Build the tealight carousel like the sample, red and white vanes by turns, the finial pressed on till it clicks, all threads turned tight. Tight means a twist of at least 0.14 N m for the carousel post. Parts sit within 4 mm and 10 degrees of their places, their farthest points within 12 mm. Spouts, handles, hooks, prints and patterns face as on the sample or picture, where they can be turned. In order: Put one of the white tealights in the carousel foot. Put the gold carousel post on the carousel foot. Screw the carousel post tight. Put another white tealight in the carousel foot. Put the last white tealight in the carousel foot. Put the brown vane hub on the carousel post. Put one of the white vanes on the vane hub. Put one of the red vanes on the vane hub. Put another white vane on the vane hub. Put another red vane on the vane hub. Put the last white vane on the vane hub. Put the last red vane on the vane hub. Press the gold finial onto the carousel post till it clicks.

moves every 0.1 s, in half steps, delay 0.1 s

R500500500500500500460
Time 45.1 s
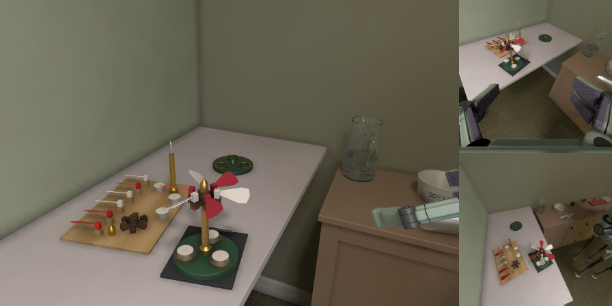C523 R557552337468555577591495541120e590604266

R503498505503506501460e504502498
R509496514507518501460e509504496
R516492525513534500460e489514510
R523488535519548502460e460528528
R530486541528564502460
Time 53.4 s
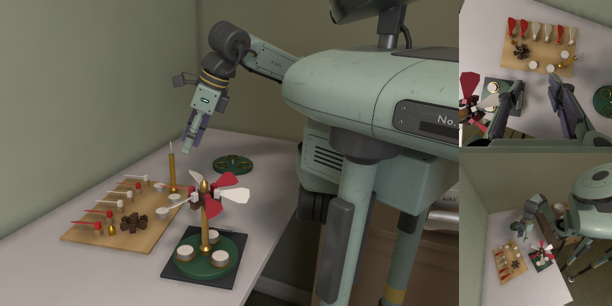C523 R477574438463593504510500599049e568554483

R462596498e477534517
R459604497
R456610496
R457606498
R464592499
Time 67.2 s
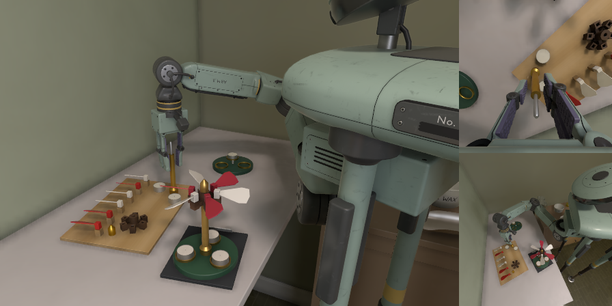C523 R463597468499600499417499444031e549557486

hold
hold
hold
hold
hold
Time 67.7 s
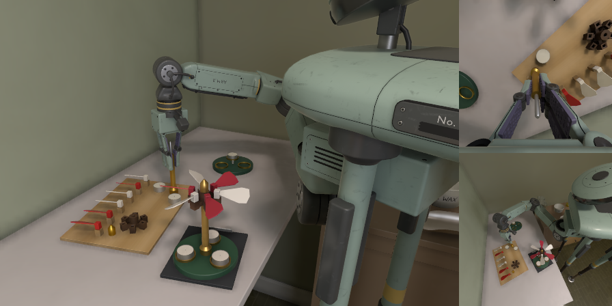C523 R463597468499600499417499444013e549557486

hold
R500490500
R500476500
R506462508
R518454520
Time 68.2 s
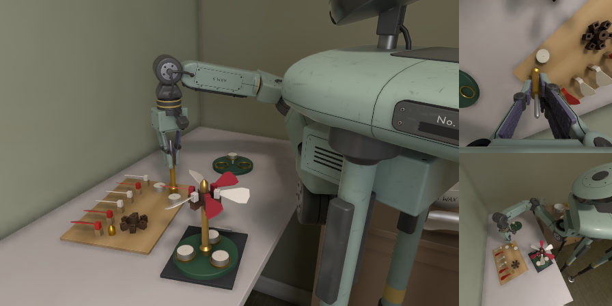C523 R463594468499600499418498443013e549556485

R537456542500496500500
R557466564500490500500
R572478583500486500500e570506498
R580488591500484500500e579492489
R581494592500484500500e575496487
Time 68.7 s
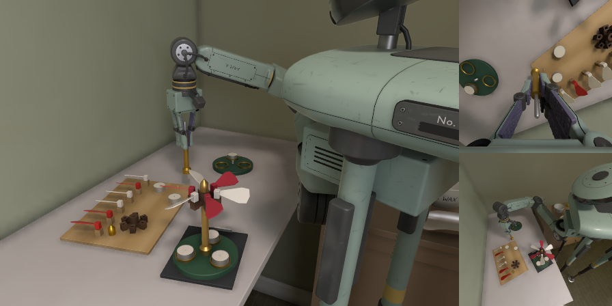C523 R476586483498600499422498437013e564555484

R579498589500486500500e562510491
R578504591501486497500e559502485
R580506591501486497500e556494483
R576512586502486499500e549504486
R568520579500488500500
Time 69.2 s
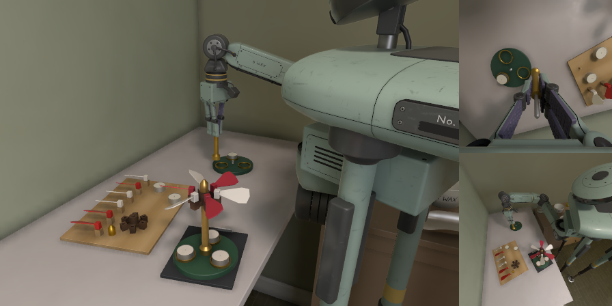C523 R497586506499600498431498428013e579556481

R550524559502492499500
R531524534502496499500
R513520514
hold
hold
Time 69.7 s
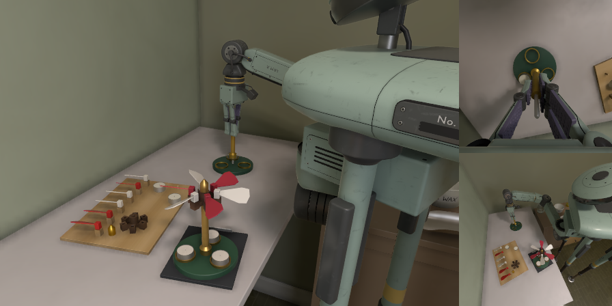C523 R507592517499600499435498424013e584560480

hold
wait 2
R500506500
R500512500
R500516500
R498516501
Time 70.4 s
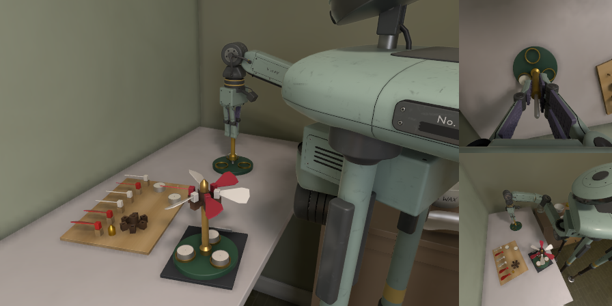C523 R506593517499600499435498424013e584561481

R498512501
R500510500
hold
hold
hold
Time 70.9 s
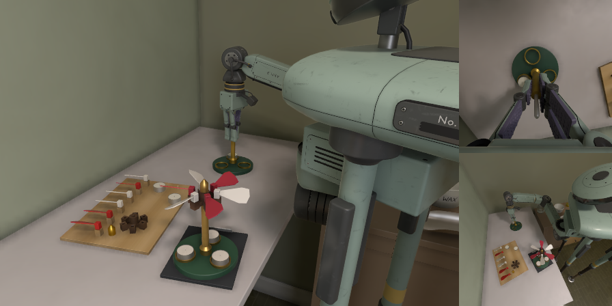C523 R507596517499600499435499424013e584562481

R498504501500528500500
R498504501500560500500
R500504500500590500500
R500504500500608500500
R500504500500620500500
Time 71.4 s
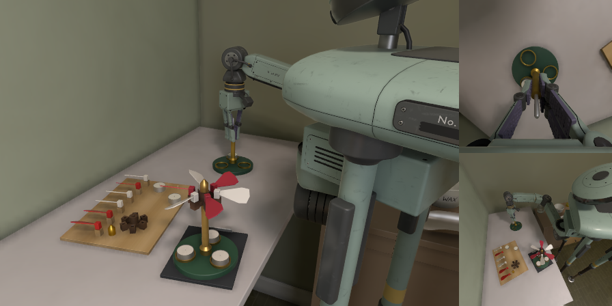C523 R507596517499600499408499462013e585558479

R500502500500622500500e507462481
R500502500500620500500
R500502500500620500500
R500502500500618500500e501488493
R500502500500618500500
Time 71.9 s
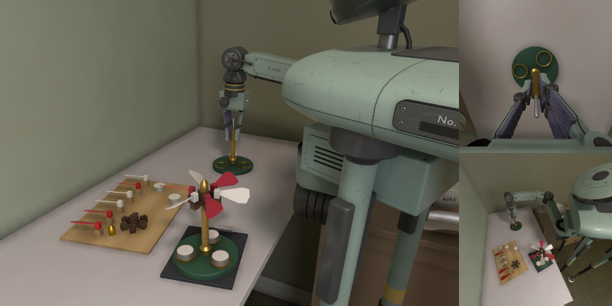C523 R507596517499600501430499571013e586551475

R499502498500620500500e501504502
R499502498500620500500
R499502498500620500500e497504504
R499502498500618500500e498500501
R499502498500618500500e496506506
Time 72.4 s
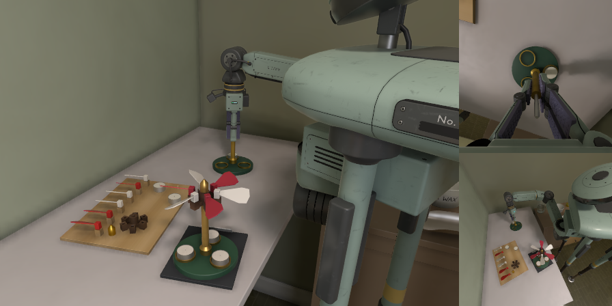C523 R506596516500600501519499598013e586550475

R499502498500620500500e495500503
R497502499500618500500e494496501
R497502499500618500500e495500503
R497502499500618500500
R497502499500620500500e495502503
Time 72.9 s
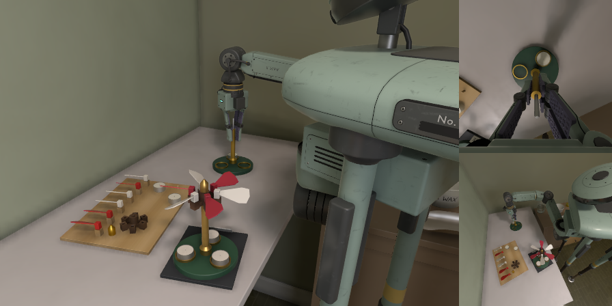C523 R506596517501600501598499520013e585549475

R497502499500620500500
R498502501500618500500e496508506
R498502501500618500500
R498502501498620501500e498508505
R498502501500622500500e499504503
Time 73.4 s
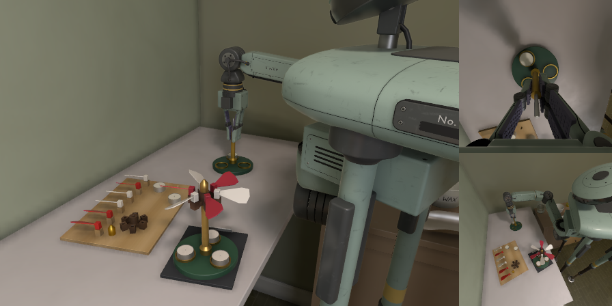C523 R506596517501600499572499431013e584549476

R498502501500616500500
R498502501500600500500
R498502501500578500500
R498502501498546501500
hold
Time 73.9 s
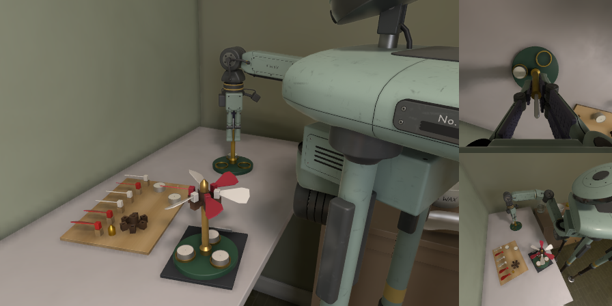C523 R506596517500600499493499400013e584545473

hold
R498502501500500500500
hold
hold
R500500500500500500500
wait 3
R500500500500500500510
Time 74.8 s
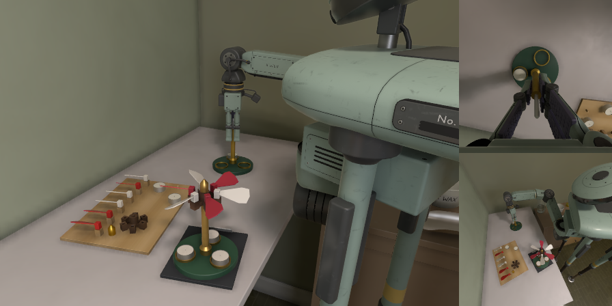C523 R506596517500600499489499401013e584545473

hold
hold
hold
R500500500500496500500
R498500501500474500500
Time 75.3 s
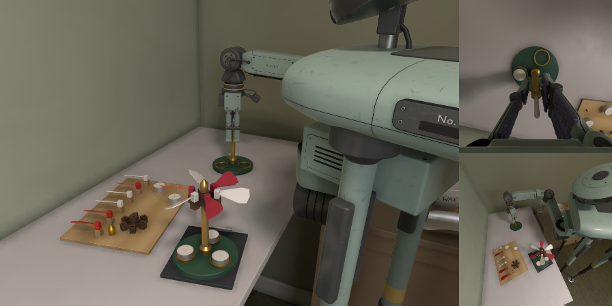C523 R506596517500600499490499401023e584545473

R497502499500446500500
R497502499500416500500
R499500498500394500500
R499498498500382500500
R499500498500380500500
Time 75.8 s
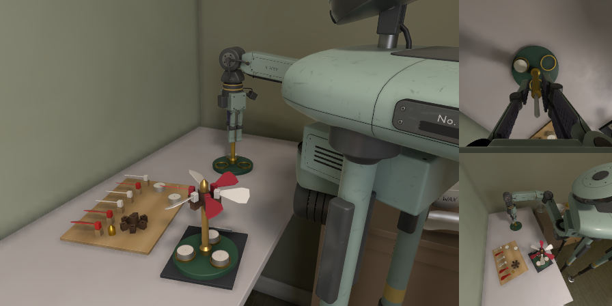C523 R506596517501600499570499429023e584551476

R500500500499380498500
R502500499500380500500e499536516
R502500499500382500500
R501502497500380500500e502512504
R499500498500378500500e502500499
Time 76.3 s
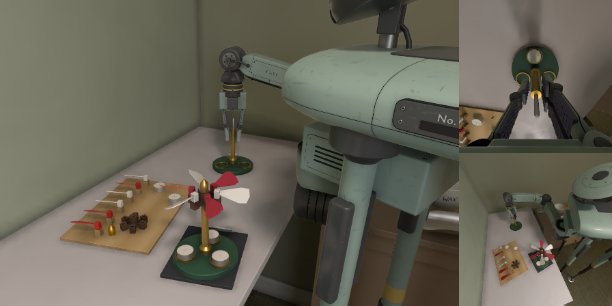C523 R506596516501600500598499518023e584558480

R502500499500380500500
R503500501500382500500e505498497
R503500501500382500500
R502498499500380500500e505496496
R500502500500380500500e504500498
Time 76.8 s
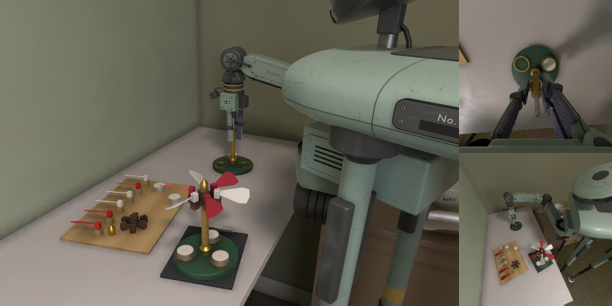C523 R507596516500600501531499595023e585559479

R501500502500380500500
R501500502500378500500e504498498
R501500502500380500500
R501500502500380500500e502500499
R501500502500382500500e501496497
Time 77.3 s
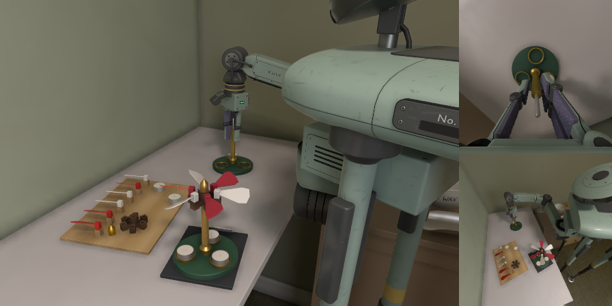C523 R507596517499600501431498572023e586560479

R501500502500378500500
R500500500500380500500e498500501
R498502501500380500500e496498502
R498500501500378500500e496500502
R498500501500382500500e496496500
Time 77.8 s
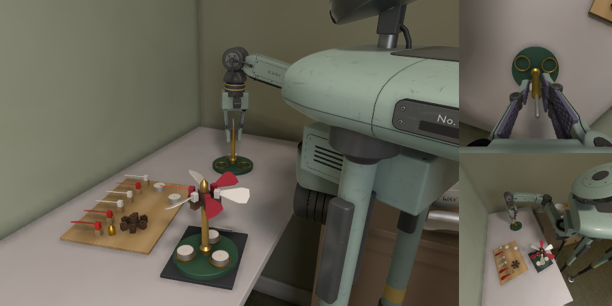C523 R507596517498600499404498472023e585560480

R498500501500396500500
R500498500500414500500
R500500500500446500500
hold
hold
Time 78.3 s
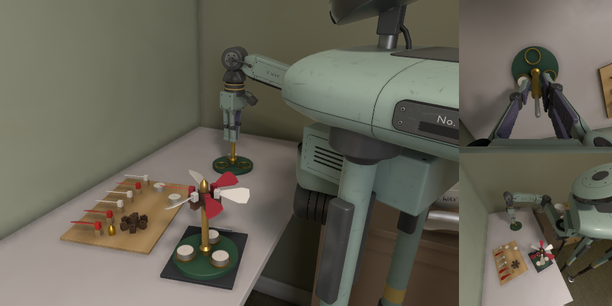C523 R506596517499600498438498422023e585561480

R500500500500500500500
hold
R500500500500500500477
hold
hold
hold
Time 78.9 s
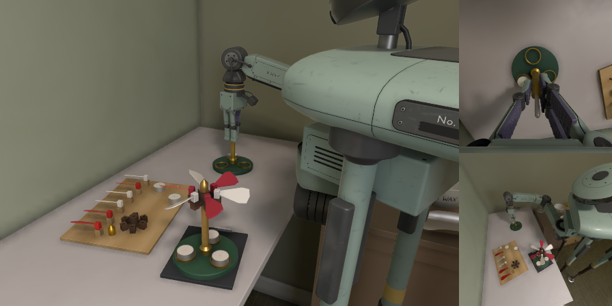C523 R506596517499600498438498421014e585561480

hold
hold
R500500500500502500500
R500500500500524500500
R500500500500552500500
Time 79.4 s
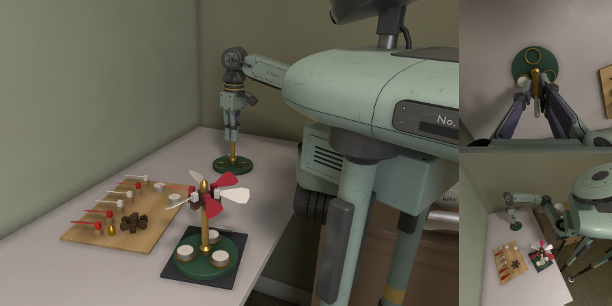C523 R506596517499600499433498426013e585561480

R500500500500582500500e506474489
R502500499500604500500
R502500499500616500500
R502502499500620500500
R502502499500622500500
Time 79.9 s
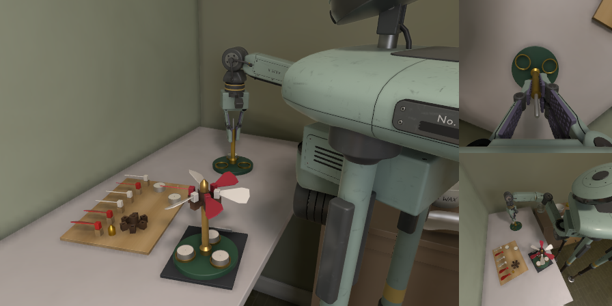C523 R507596517498600500400498506013e586554477

R502502499500622500500e502480490
R501502497500620500500e501486493
R501502497500622500500e500500500
R499502498500620500500e500500500
R499502498500620500500e499506503
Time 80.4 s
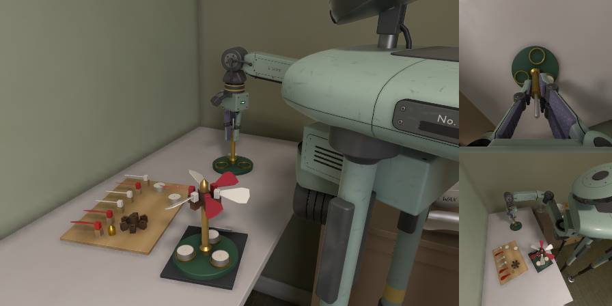C523 R507596517500600502461498592013e586550475

R499502498500618500500e498500501
R499502498500620500500e499506503
R499502498500622500500e498500501
R499502498500620500500e497496499
R497502499500622500500e496498502
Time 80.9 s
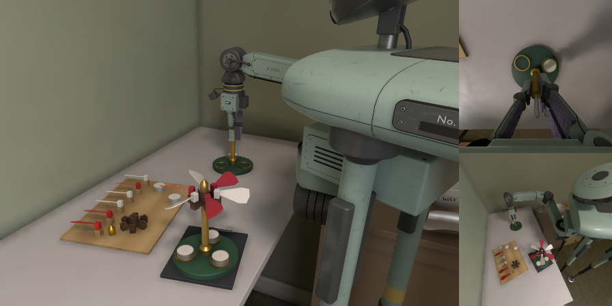C523 R506596516501600501562498578013e585550476

R497502499500620500500
R497502499500622500500e497504504
R498502501500618500500
R498502501500620500500e497506504
R498504501500622500500e498500501
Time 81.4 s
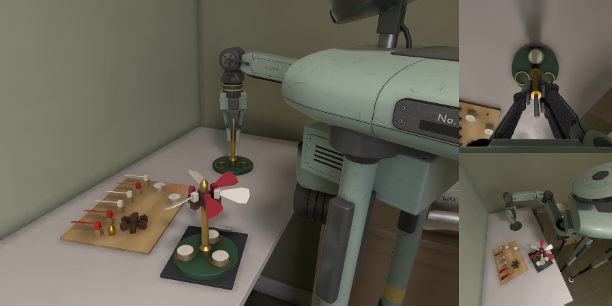C523 R506596517501600500598499482013e584549476

R498504501500622500500e497504504
R498504501500620500500e498500501
R498504501499620498500e499506503
R498504501500620500500e501504502
R500502500500604500500
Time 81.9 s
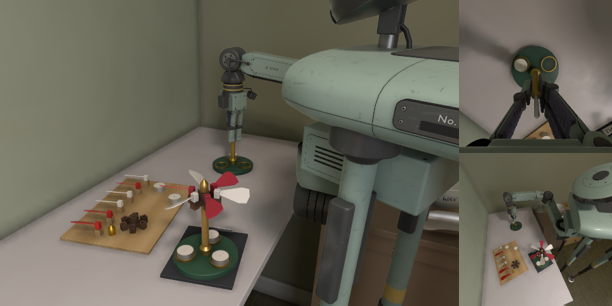C523 R506596517500600499531499405013e584550476

R501502502500584500500
R500502500500552500500
hold
R498502501
hold
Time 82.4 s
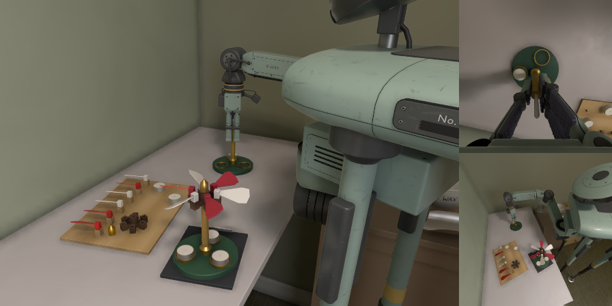C523 R506596517500600499490499401013e584547474

R498502501500500500510
hold
R500502500
hold
R500500500500498500500
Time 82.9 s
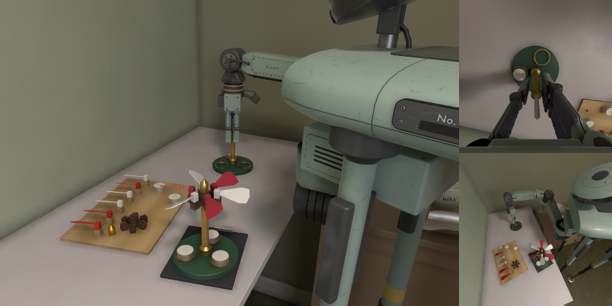C523 R506597517500600499490499401023e585547474

R500498500500476500500
R500498500500448500500
R499498498500416500500e499530516
R497500499500394500500
R497500499500384500500
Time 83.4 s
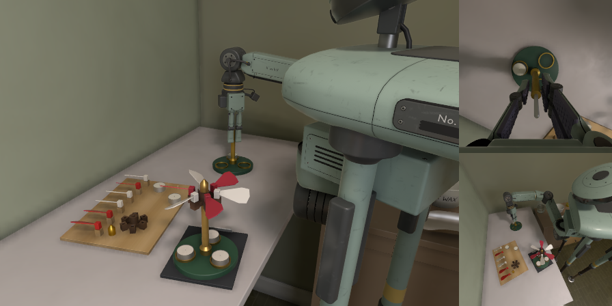C523 R506596517500600499542499409023e584552477

R500500500499378498500
R502500499499380498500
R501500497500380500500
R501502497500378500500e504510503
R501500497500380500500
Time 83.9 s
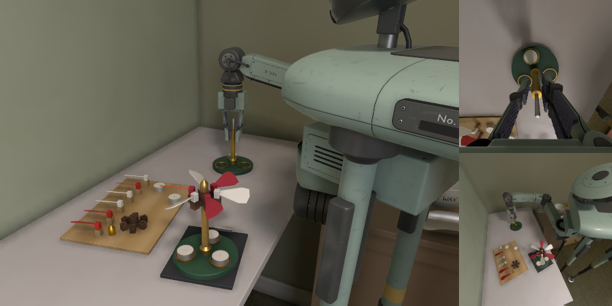C523 R506596516502600500600498496023e584558480

R500500500500380500500e503506501
R500500500500380500500e505494496
R503500501500380500500
R502500499500378500500e506496495
R503502501500378500500e505500497
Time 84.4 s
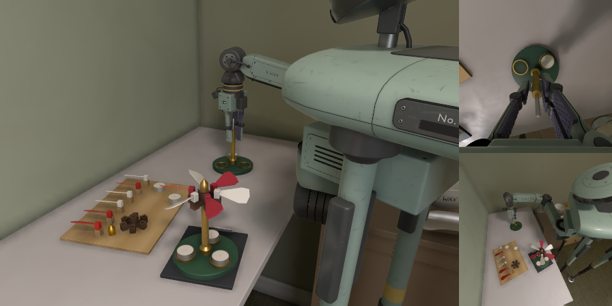C523 R506596516501600502541498591023e585559479

R503500501500380500500
R501500502500380500500e504504500
R500500500500378500500e502500499
R500498500500380500500e500502500
R501500502500380500500e502500499
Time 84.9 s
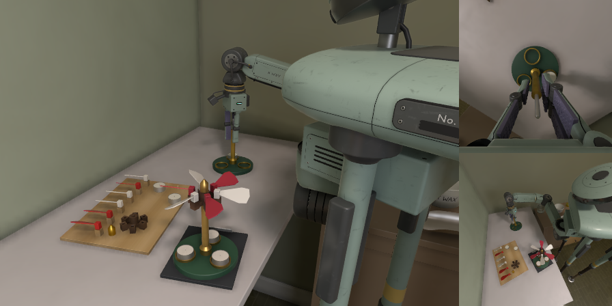C523 R507596516499600502448498585023e586560479

R501500502500378500500
R501500502500380500500e499492498
R498502501500380500500
R499500503500378500500e496496500
R498500501500378500500e496496500
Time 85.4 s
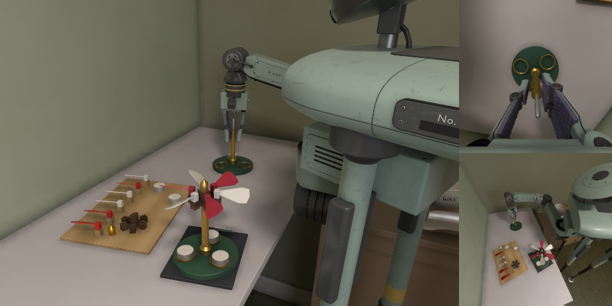C523 R507596517498600499401498483023e586560479

R498498501500380500500
R498500501500394500500
R498502501500416500500
R500500500500448500500
hold
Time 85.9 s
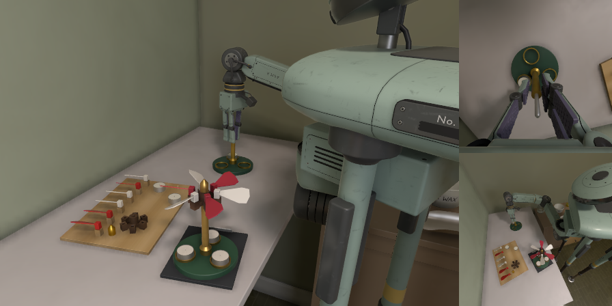C523 R506596517499600498437498422023e584563481

R500500500502496499500
hold
R500500500500500500477
hold
hold
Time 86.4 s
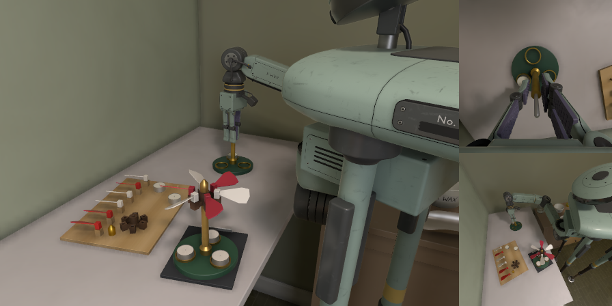C523 R506596517499600499439498421016e584563481

hold
hold
hold
R500500500500502500500
R500500500500524500500
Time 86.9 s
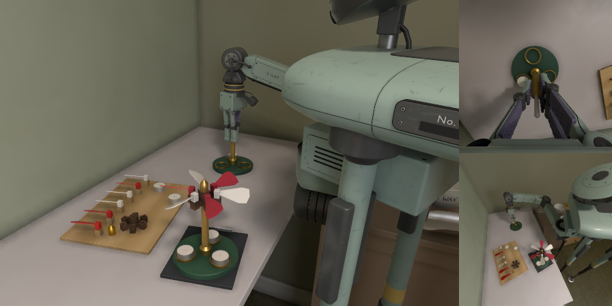C523 R506596517499600499437498422013e584563481

R500500500500552500500
R502500499500582500500e506472489
R502500499500604500500
R502502499500618500500
R502504499498622501500
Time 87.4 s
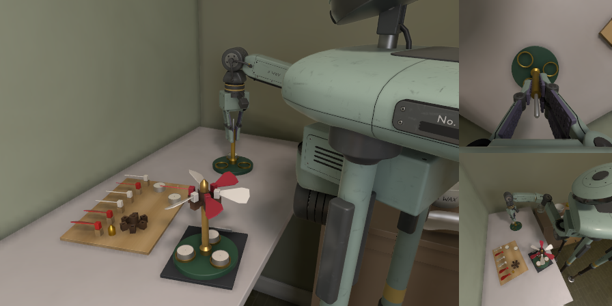C523 R507596517499600500401499486013e586557478

R502508499498620501500
R501510497500618500500
R499510498500620500500e502480490
R499510498500622500500e502492495
R499510498498620501500e500500500
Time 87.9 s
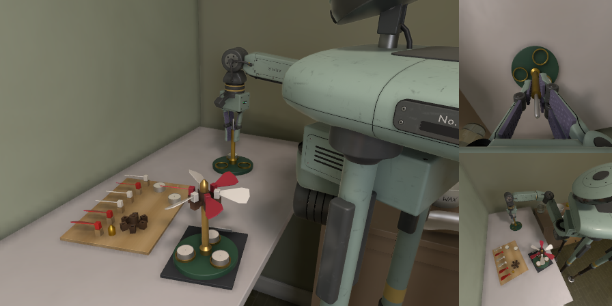C523 R507596517499600502449498586013e586550475

R499510498498620501500e501504502
R499510498500622500500e500508504
R499510498500622500500e500508504
R499510498500620500500e497496499
R499510498500618500500e496502502
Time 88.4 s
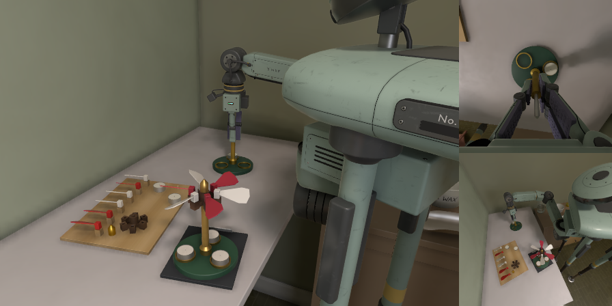C523 R506596516501600502543498590013e585550475

R497510499500620500500e496498500
R497510499500622500500e498508505
R497510499500620500500e496500502
R498510501500620500500e497504504
R498510501500620500500e497502504
